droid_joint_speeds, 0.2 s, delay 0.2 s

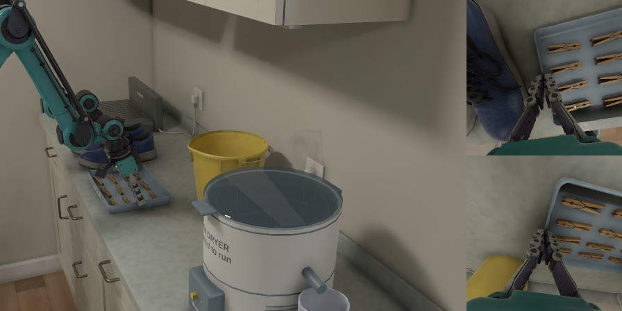R joints -9 39 155 -3 71 9, 566 -108 37, 32 0 -95, 0 100 0, 2. L joints 1 38 156 1 71 -1, 566 189 37, 32 0 -95, 0 -100 0, 2. Torso joints 235. Camera 134 -1599 787, 42 83 -36, 90 -44 3

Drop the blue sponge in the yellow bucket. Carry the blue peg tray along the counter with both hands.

[0.00, 0.00, 0.00, 0.00, 0.00, 0.00, 0.81, 0.00, 0.00, 0.00, 0.00, 0.00, 0.00, 0.81, 0.000]
